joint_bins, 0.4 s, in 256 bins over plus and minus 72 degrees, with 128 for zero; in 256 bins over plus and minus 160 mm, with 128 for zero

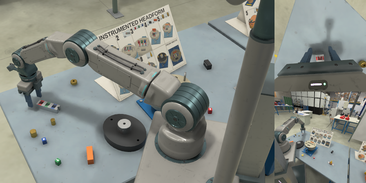R joints 19 74 -1 49 1 56 -12, 709 -228 27, -1 0 -100, -13 -99 1, 56. Torso joints 598. Base. Camera 22 767 1079, 17 -73 -66, -97 -23 1

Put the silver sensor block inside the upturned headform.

128 125 128 130 128 129 128 130 128 128 128 128
